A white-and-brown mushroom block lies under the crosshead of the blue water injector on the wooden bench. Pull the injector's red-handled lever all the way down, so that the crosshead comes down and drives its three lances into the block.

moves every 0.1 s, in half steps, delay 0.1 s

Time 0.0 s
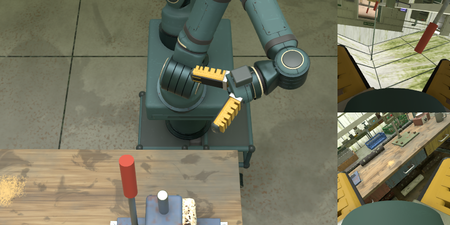C561 R398747559450507414419533549087e488701569 L511700368406514469532504405087e531698463

hold
L497498499498502496500
L497496497495506493500
L491494495490508487500
L489490494486512482500
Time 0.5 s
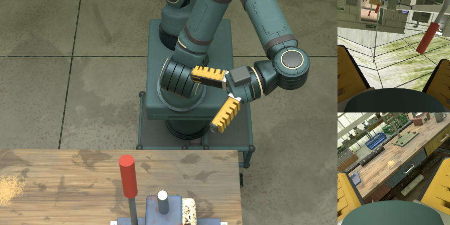C561 R398747559450507414419533549087e488701569 L510700367406517472529500404087e531698462

L486486493484516479500
L483486492483518475500
L481486491480518474500
L481484491480518474500
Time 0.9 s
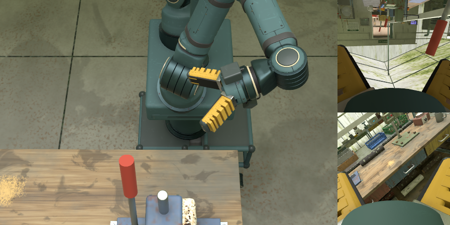C561 R398747559450507414419533549087e488701569 L507697366407531480516484403087e532697457

L482484493480518474500
L482484493480520474500
L483484492481520476500
L481484491480518474500
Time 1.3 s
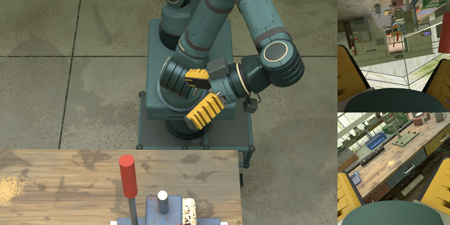C561 R398747559450507414419533549087e488701569 L503693364412546487497468405087e531696451

L482486493480518474500
L480486494480518474500
L482484493480520474500
L481486491480518474500
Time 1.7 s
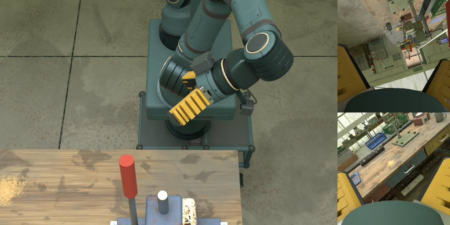C561 R398747559450507414419533549087e488701569 L499690362422562491476456413087e529694444

L481486491481518476500
L481486491481518476500
L481488491480518474500
L480488489480518474500
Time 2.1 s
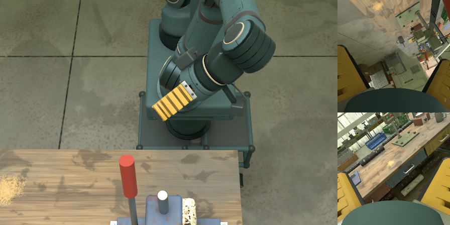C561 R398747559450507414419533549087e488701569 L495687360434575490455451425087e526693438

L482488488480518474500
L482490488482518473500
L482490488482518473500
L481490486480520474500
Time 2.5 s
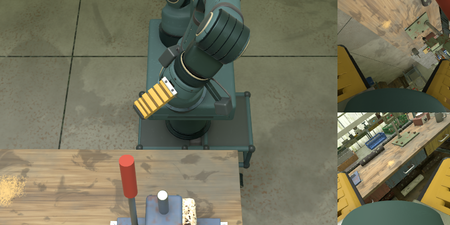C561 R398747559450507414419533549087e488701569 L491684358449585487436452440087e522692433

L481490486480520474500
L481492486480518474500
L482494484480518474500
L481494482480518474500
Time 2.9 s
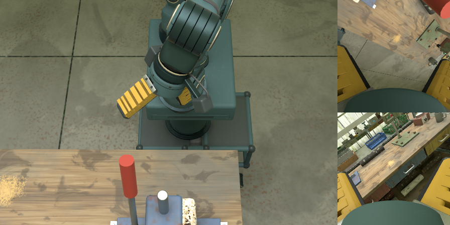C561 R398747559450507414419533549087e488701569 L487682355465591480419459458087e517692429

L480494480480518474500
L480496480480518474500
L482496479480520474500
L482498477480520474500
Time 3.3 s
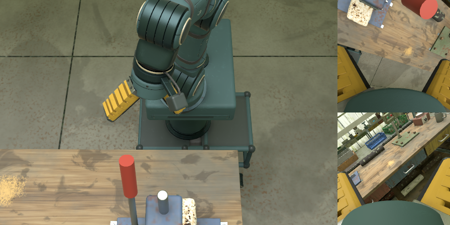C561 R398747559450507414419533549087e488701569 L482681350480593470407472476087e514692425

L483500477480518474500
L483502475480518474500
L484502474481516476500
L486502478483514481500
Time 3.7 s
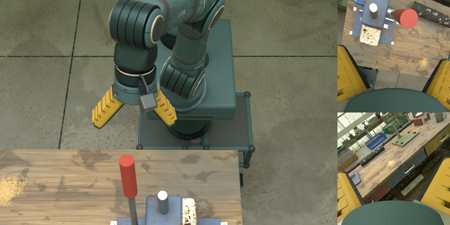C561 R398747559450507414419533549087e488701569 L479681345494590458401490493087e511692424

L490502482487512486500
L493502488491508489500
L497500493495504493500
L499500498
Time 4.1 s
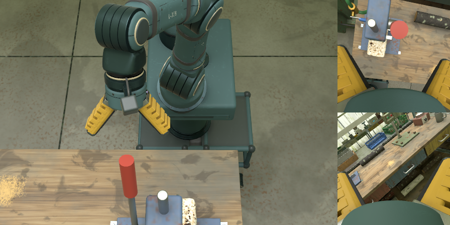C561 R398747559450507414419533549087e488701569 L476682341499587450400500501087e510691423

hold
hold
L499502498
L498510486
L497520473
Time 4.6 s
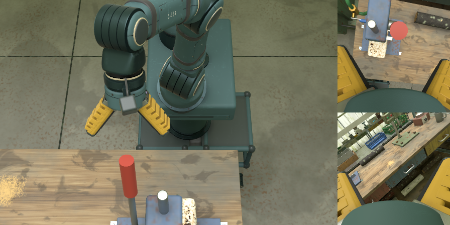C561 R398747559450507414419533549087e488701569 L476682341500587450400500501087e510691423

L498534460
L497548453
L497550458500502500500
L497544468
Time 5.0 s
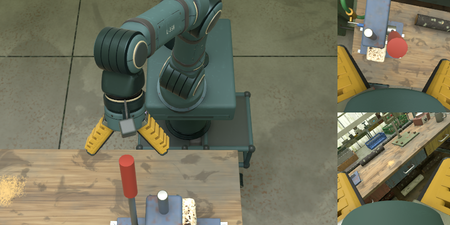C561 R398747559450507414419533549087e488701569 L476689333500587450400500501087e509692421

L500532480
L501522487
L499510494
hold
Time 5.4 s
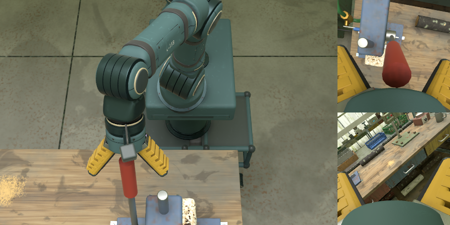C561 R398747559450507414419533549087e488701569 L476697328499587450400500502087e510692420

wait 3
L500500500500500500460
L500500500500500500460
L500500500500500500460
hold
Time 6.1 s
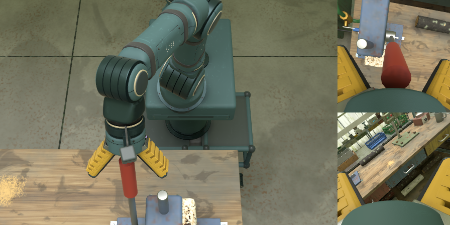C561 R398747559450507414419533549087e488701569 L476697328499587450400500502087e510692420

hold
L500500500500500500460
L500500500500500500460
L500500500500500500463
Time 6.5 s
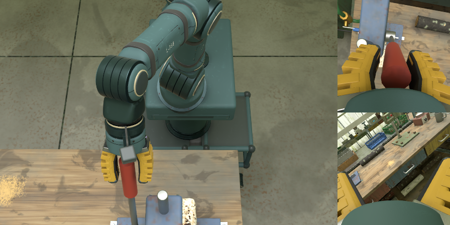C561 R398747559450507414419533549087e488701569 L476697327499587450400500502032e510692420

hold
hold
L502506504
L502508514e503496523
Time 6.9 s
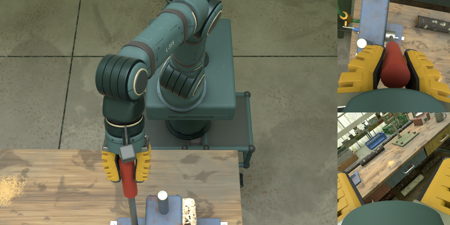C561 R398747559450507414419533549087e488701569 L475697328499587450400500502022e510692420

L503516532
L502524549
L503534562
L502544571
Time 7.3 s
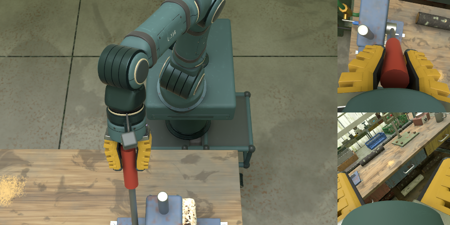C561 R398747559450507414419533549087e488701569 L476700336499586449400500502022e512691427

L503554577
L503562573
L503568566
L504572559
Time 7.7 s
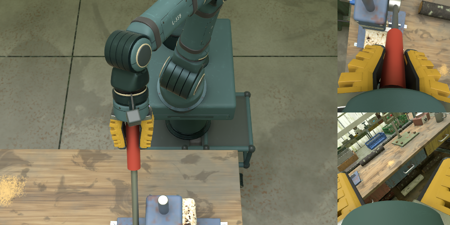C561 R398747559450507414419533549087e488701569 L476711352499586449400500502023e520692443

L503576553
L504582549
L502586540
L503588532
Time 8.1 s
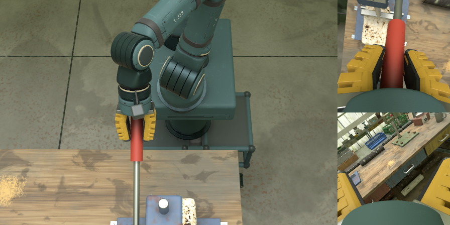C561 R398747559450507414419533549087e488701569 L476728364499586449400500502024e525695456

L503588523
L503582516
L502572510
L502556504e489498500
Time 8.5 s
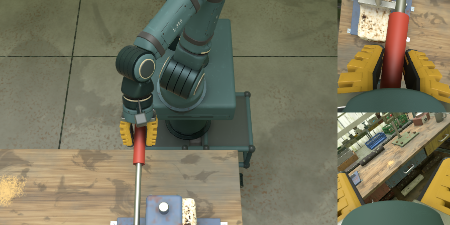C561 R398747559450507414419533549087e488701569 L476746368499586449400500501025e526696461

L503544501
L503532501
L503524501
L503516501
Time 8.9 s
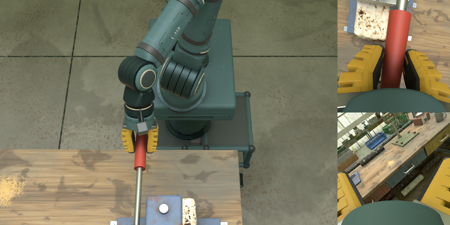C561 R398747558450507414419533549087e488701569 L476755368499586449400500502025e524696461

L503514501
hold
hold
L502514504504500498540
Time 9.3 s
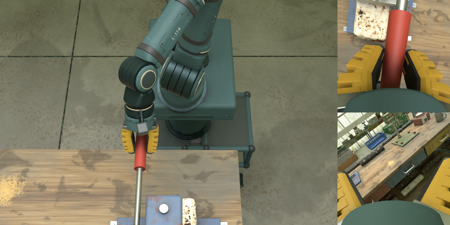C561 R398747559450507414419533549087e488701569 L476755368499586449400500502025e524696461

L503514507504500498540
L502514510504500498540
L502512514502500499540
L500498515500500500540
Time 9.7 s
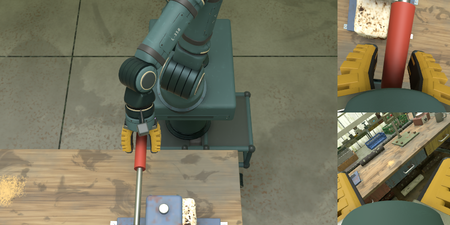C561 R398747559450507414419533549087e488701569 L476757370500587450400500502055e524696461

L500494520500500500524e521508508
L499482529
L502466534
L500446530
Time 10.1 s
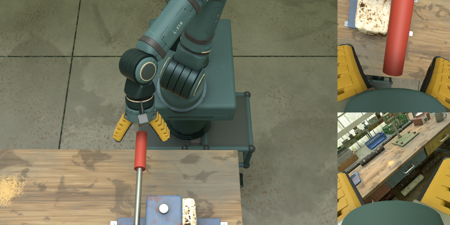C561 R398747558450507414419533549087e488701569 L476754375499586450400500501086e528698464

L501434522
L500432511
L500440504
L499454503
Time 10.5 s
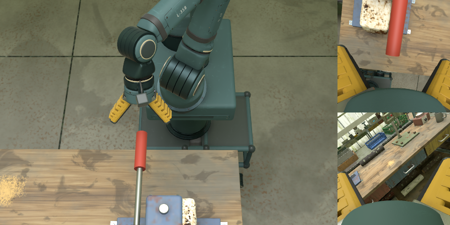C561 R398747559450507414419533549087e488701569 L477740379499586450400500502087e532700468

L499468503
L500482500
hold
hold
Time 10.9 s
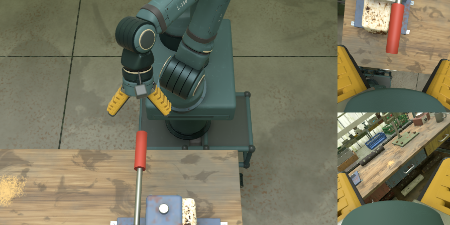C561 R398747559450507414419533549087e488701569 L477734380499586450400500502087e532700468

hold
hold
hold
hold
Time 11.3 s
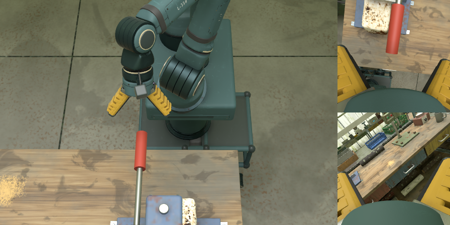C561 R398747559450507414419533549087e488701569 L477734379499586450400500502087e532700468

hold
hold
hold
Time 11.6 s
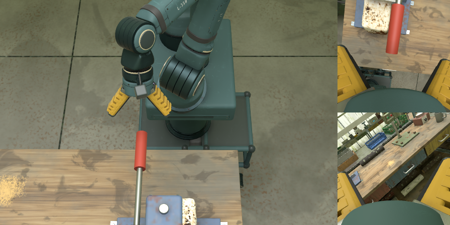C561 R398747559450507414419533549087e488701569 L476734379499586450400500502087e532700468

hold
hold
hold
hold
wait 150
done
